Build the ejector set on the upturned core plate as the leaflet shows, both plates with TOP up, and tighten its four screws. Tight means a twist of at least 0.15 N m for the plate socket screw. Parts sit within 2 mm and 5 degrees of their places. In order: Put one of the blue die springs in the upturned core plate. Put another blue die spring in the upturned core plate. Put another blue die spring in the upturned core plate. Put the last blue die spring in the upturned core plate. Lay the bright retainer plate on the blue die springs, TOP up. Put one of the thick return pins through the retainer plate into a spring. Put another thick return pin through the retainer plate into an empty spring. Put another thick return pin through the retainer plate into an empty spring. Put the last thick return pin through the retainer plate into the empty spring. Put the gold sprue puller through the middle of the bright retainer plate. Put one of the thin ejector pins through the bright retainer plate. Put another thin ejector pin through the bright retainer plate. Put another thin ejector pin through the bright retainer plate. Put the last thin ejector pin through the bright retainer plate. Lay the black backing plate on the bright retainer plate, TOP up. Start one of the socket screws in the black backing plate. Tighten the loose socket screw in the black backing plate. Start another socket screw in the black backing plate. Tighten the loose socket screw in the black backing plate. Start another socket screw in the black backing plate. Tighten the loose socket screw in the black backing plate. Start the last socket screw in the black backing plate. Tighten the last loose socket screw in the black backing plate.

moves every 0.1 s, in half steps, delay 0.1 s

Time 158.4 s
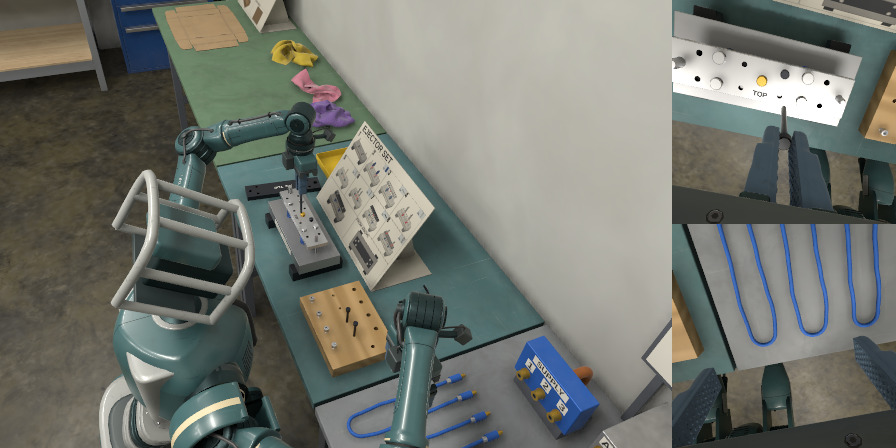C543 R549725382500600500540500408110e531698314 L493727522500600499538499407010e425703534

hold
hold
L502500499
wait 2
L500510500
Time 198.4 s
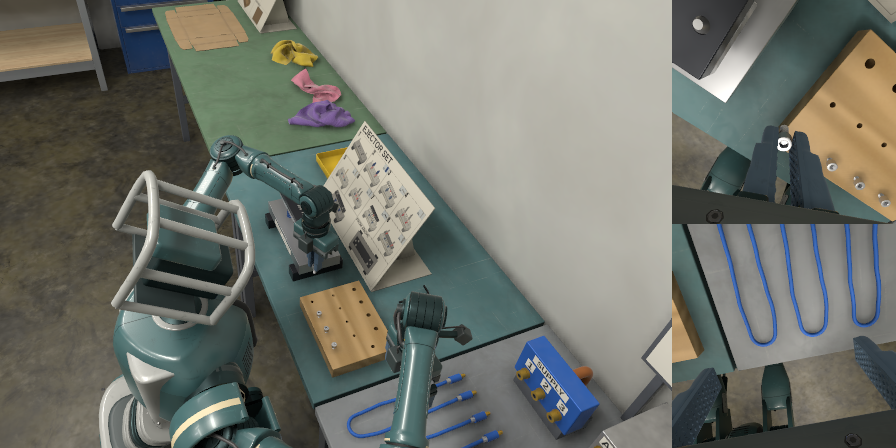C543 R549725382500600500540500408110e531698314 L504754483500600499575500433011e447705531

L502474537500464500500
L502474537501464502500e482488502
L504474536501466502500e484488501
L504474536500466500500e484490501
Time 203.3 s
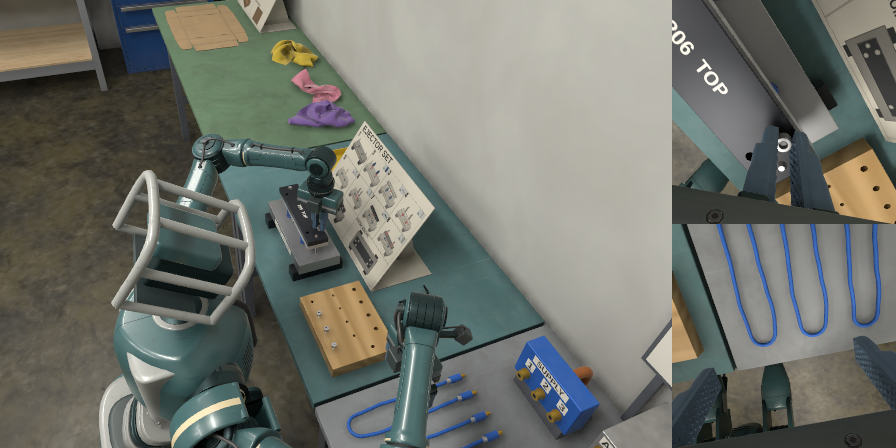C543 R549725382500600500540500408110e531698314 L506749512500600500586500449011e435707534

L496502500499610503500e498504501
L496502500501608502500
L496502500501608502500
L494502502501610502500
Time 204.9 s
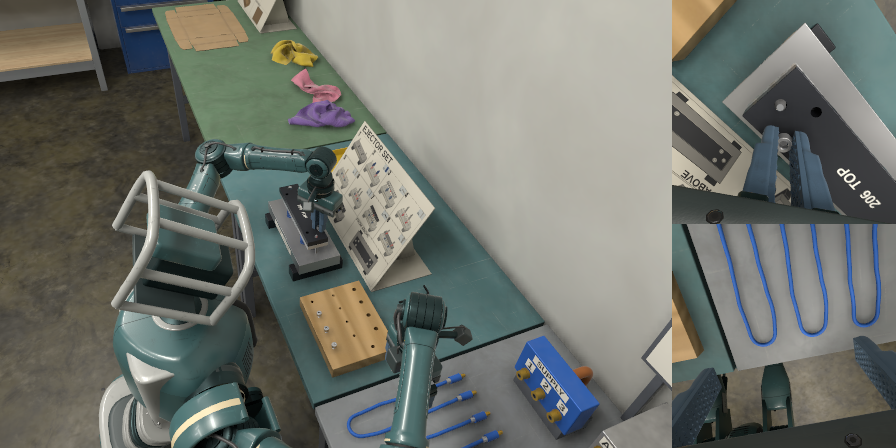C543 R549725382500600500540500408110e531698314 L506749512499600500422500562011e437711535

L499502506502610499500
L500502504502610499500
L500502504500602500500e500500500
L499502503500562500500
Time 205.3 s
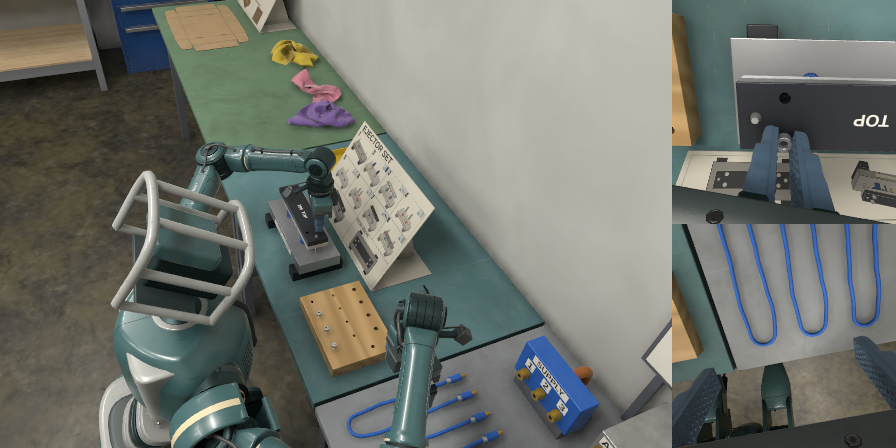C543 R549725382500600500540500408110e531698314 L505749512499600500500500600011e437713535

L499502503502524499500
hold
L501502502500500500500
hold
L501502502500500500510
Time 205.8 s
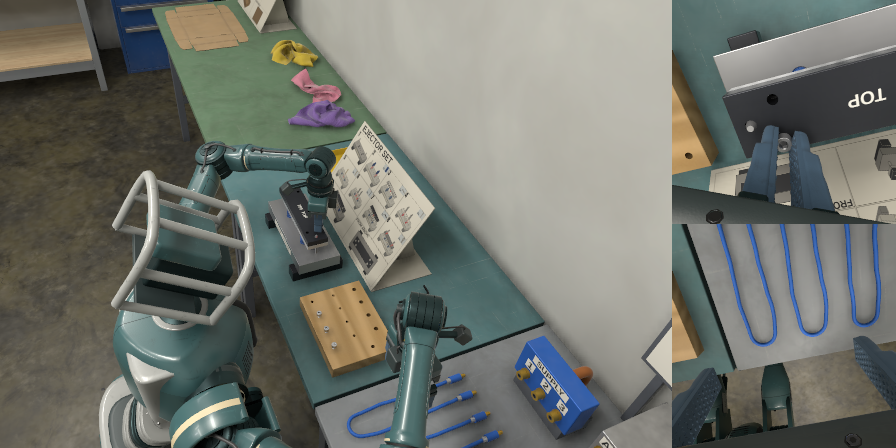C543 R549725382500600500540500408110e531698314 L505749512500600500510500599011e437713535

L499502503500500500509
hold
hold
hold
L502498499
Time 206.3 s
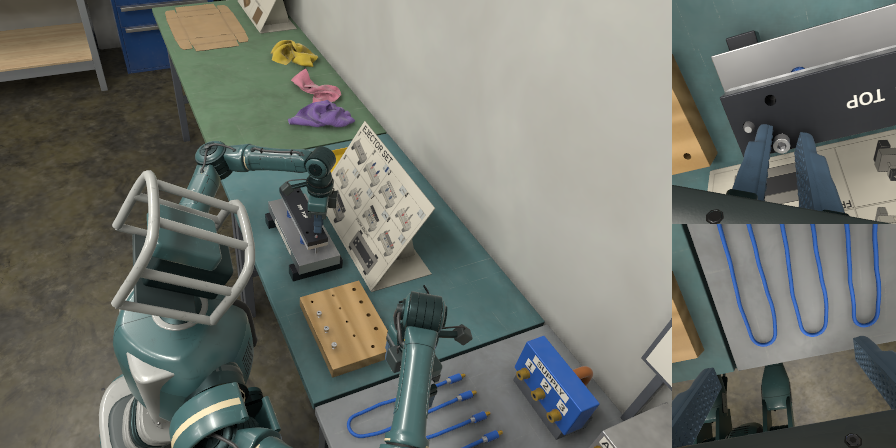C543 R549725382500600500540500408110e531698314 L505750513500600500510500599020e436713535

L502498499500492500500
L500498500500454500500
L500500500500414500500
L500500500500396500500
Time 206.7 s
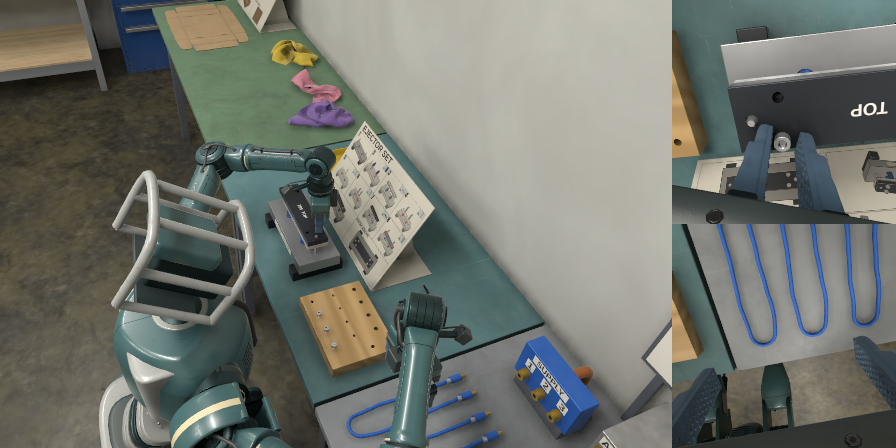C543 R549725382500600500540500408110e531698314 L505749512500600500486500599020e437713535

L500500500501392502500e497492499
L500500500501392502500
L500500500500392500500
L500500500500392500500
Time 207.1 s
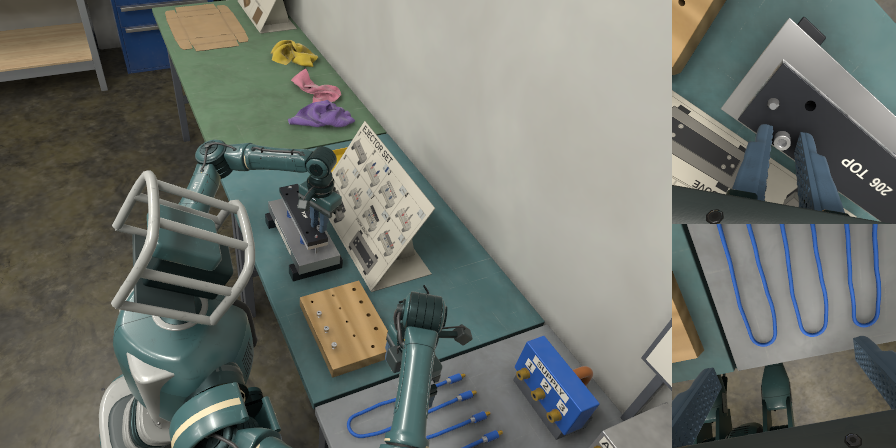C543 R549725382500600500540500408110e531698314 L505749512499600500419499558020e437711535

L500500500500392500500e497492499
L500500500500392500500
L500500500500392500500
L500502500500392500500e499492498
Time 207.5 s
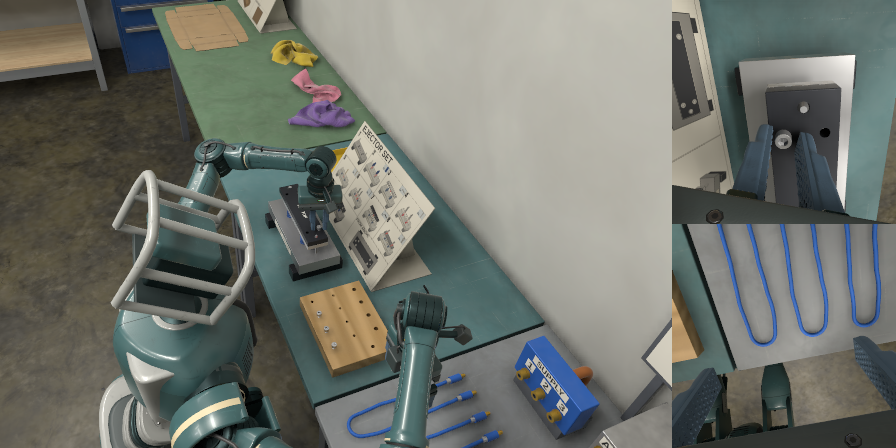C543 R549725382500600500540500408110e531698314 L505749512499600500402499480020e436711535

L500500500500392500500
L500498500500392500500
L500500500500392500500
L500500500500392500500e499492498
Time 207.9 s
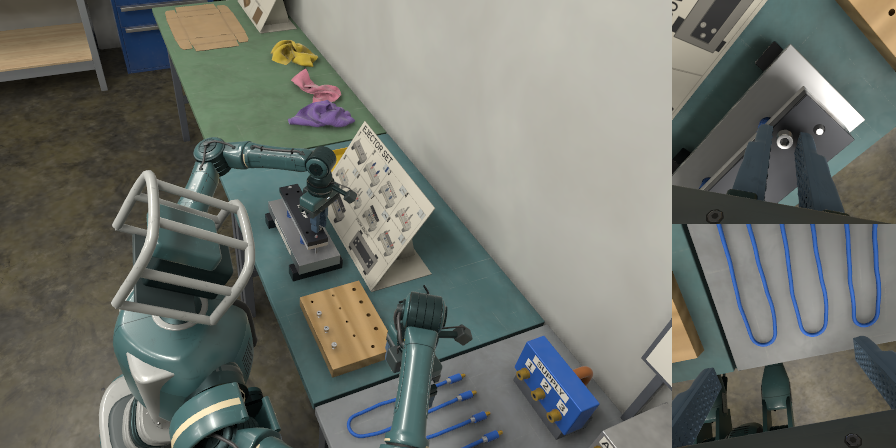C543 R549725382500600500540500408110e531698314 L505749512499600500447499415020e436710535

L500500500500392500500
L500500500500392500500
L500500500500390500500e499492498
L500500500500392500500
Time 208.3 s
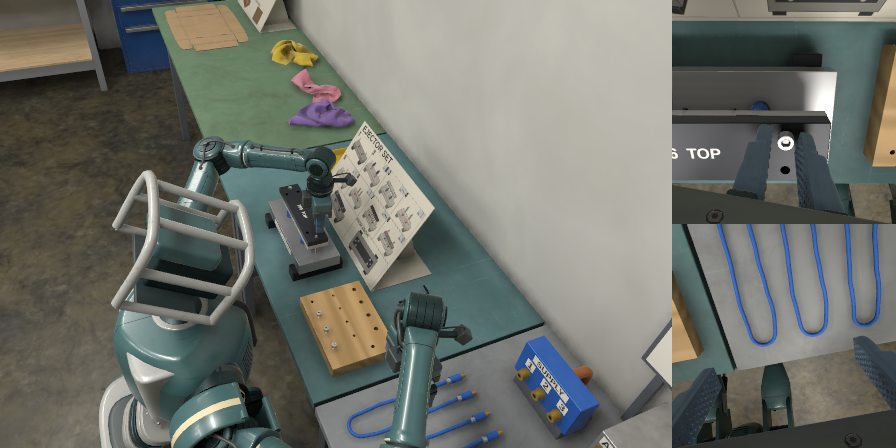C543 R549725382500600500540500408110e531698314 L505749512499600500526500404020e436709534

L500500500500394500500
L500500500500392500500
L500500500500392500500e494490499
L500500500500392500500
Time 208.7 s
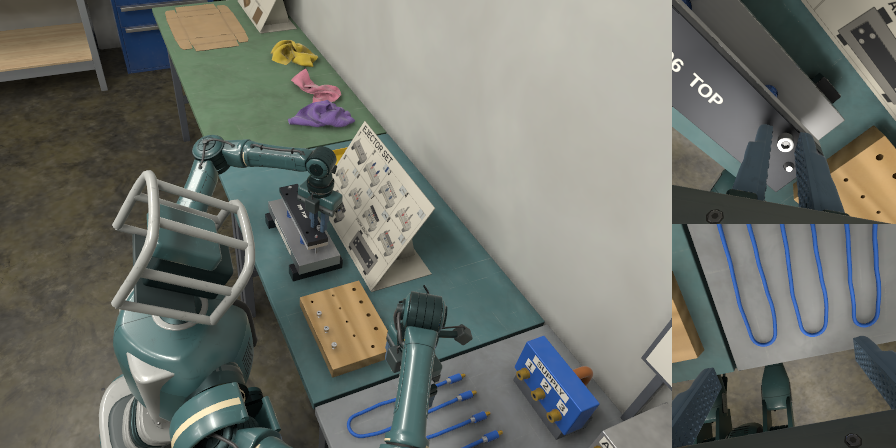C543 R549725382500600500540500408110e531698314 L505749512499600500588501453020e435707534

L500500500500392500500
L500500500500392500500
L500500500500392500500e496490498
L500500500500392500500
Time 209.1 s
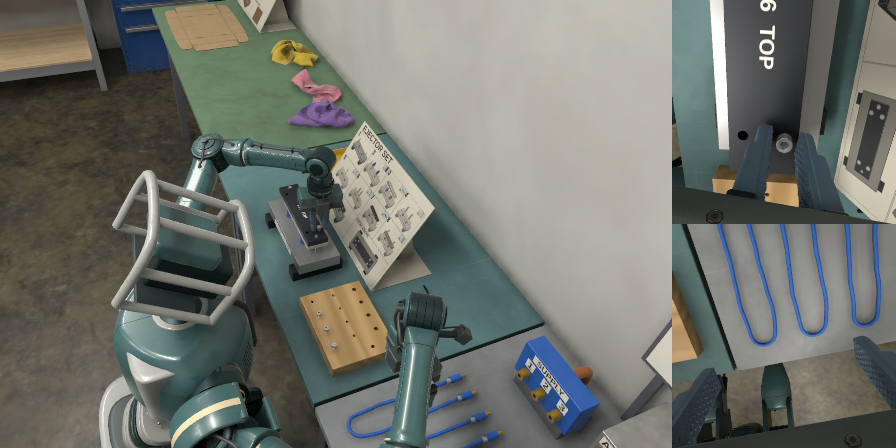C543 R549725382500600500540500408110e531698314 L505749512499600500595501532020e435706534

L500500500500398500500
L500500500500436500500
hold
hold
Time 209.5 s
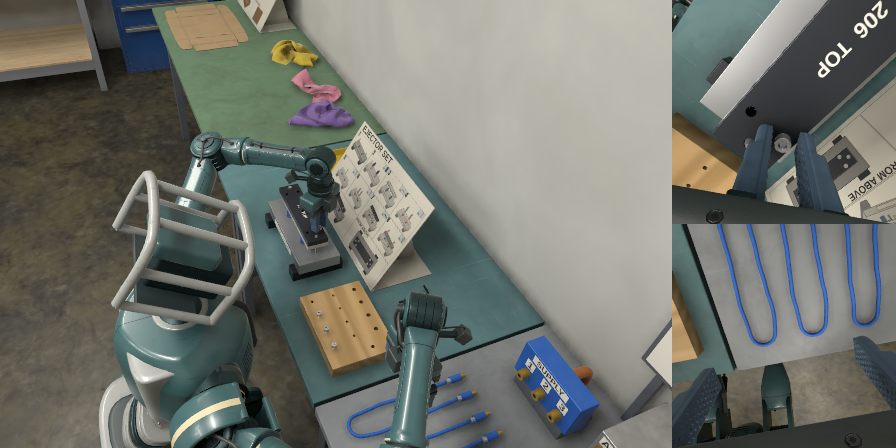C543 R549725382500600500540500408110e531698314 L505749512499600500561501579020e435705534

L500500500502500499500
hold
L500500500500500500500
L500500500500500500480
hold
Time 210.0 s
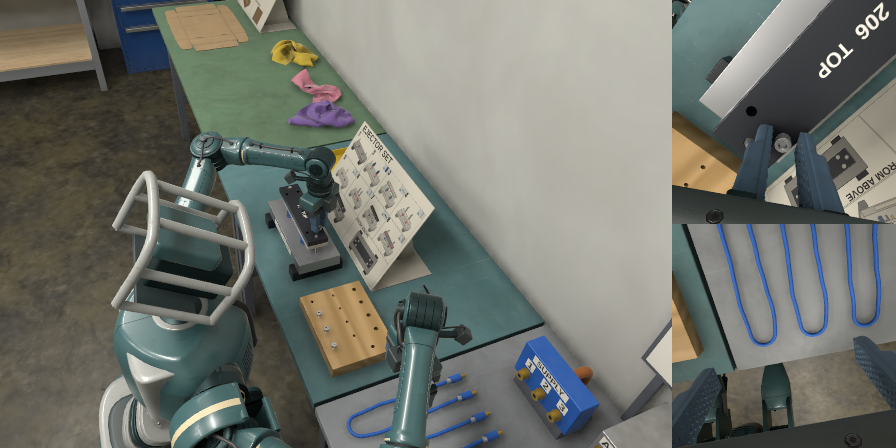C543 R549725382500600500540500408110e531698314 L505749512500600500561500580020e434705534

hold
hold
L500500500500508500500
L500500500500546500500
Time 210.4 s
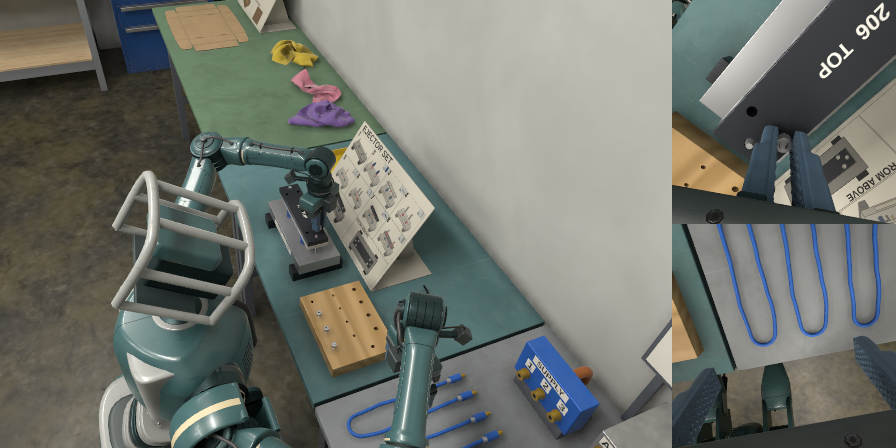C543 R549725382500600500540500408110e531698314 L505749512500600500561500580012e434705534

L500500500500586500500e498502501
L500500500498604501500
L500500500498608501500
L499500498500610500500e503504501
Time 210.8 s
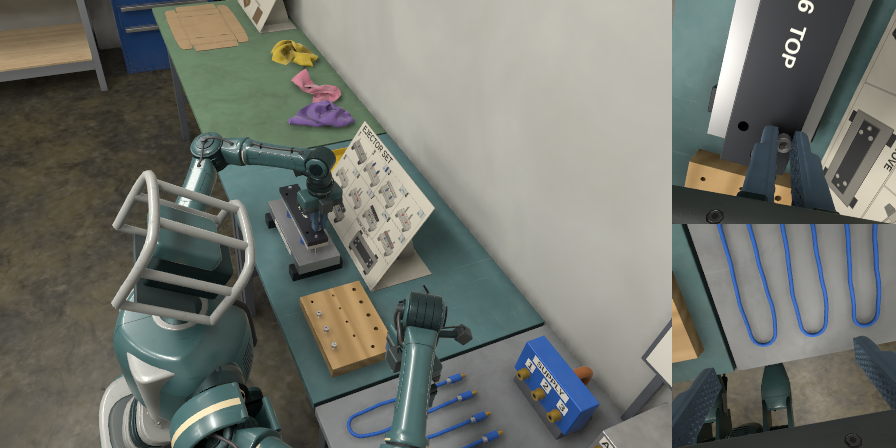C543 R549725382500600500540500408110e531698314 L506749513500600500596500528012e435706534

L499500498500608500500
L497500499500608500500
L497500499498608501500
L497500499499610503500e498502501
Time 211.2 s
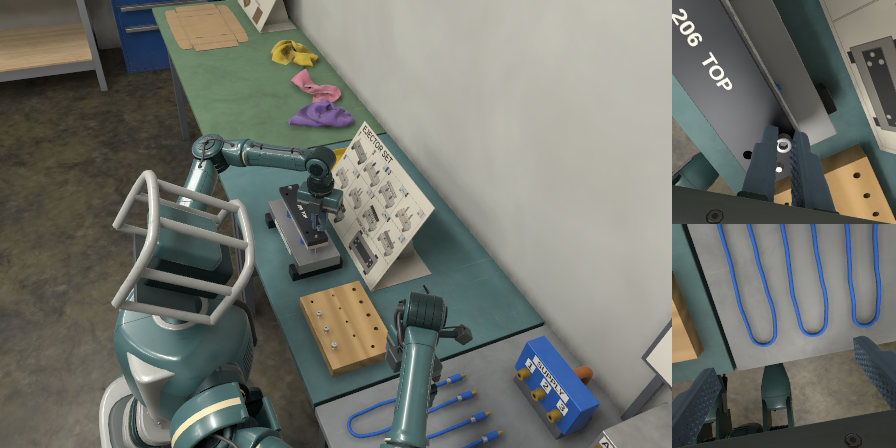C543 R549725382500600500540500408110e531698314 L506749512500600500591500458012e435707534

L496500500501608502500
L496500500500608500500
L496500500501608502500
L494500502501608502500e500500500
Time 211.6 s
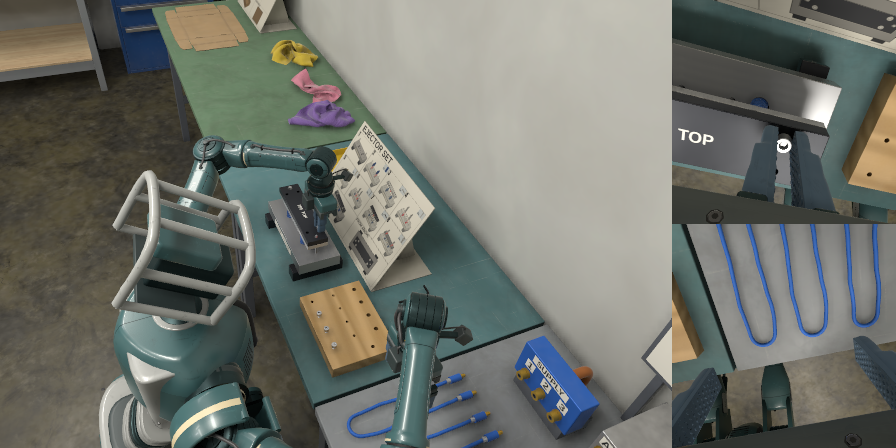C543 R549725382500600500540500408110e531698314 L506749512500600499531499405012e435708534

L494500502501608502500
L495500503501610502500
L495500503501608502500
L495500503501606502500e500500500
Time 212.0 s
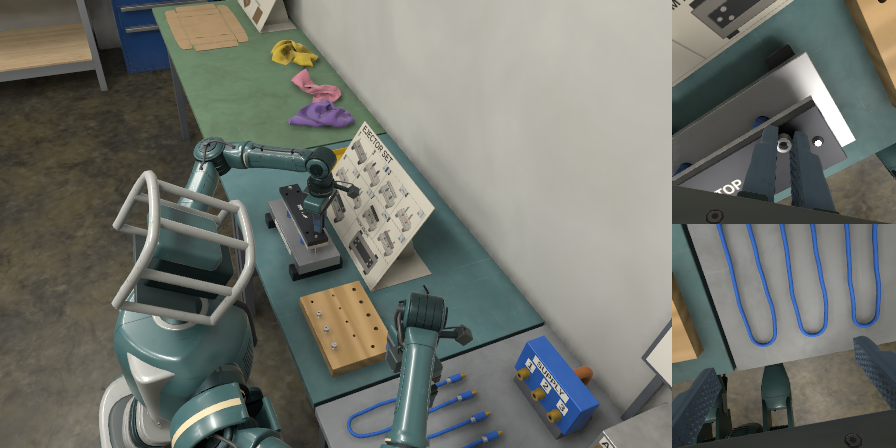C543 R549725382500600500540500408110e531698314 L506749512500600499451499413012e436709535

L496500505501608502500
L496500505503608501500
L496500505503608501500
L497498507502606499500
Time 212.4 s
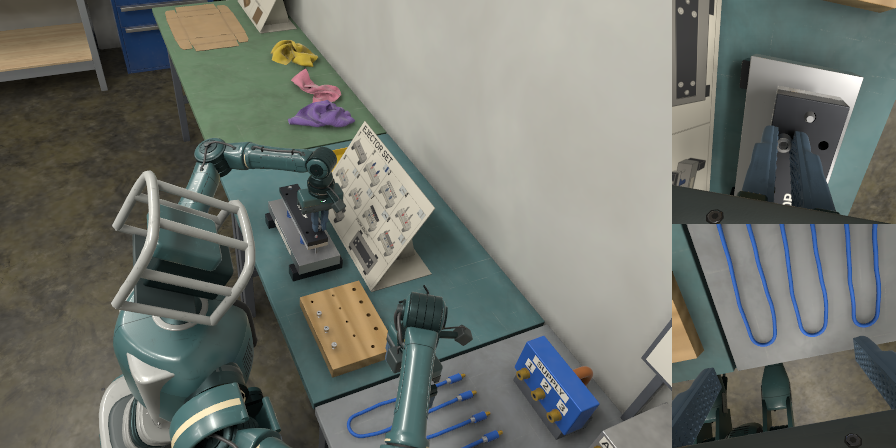C543 R549725382500600500540500408110e531698314 L506749512499600499403499476012e436710535

L497498507502608499500e500502500
L499498506502608499500
L499498506502608499500
L499498506502606499500e500500500
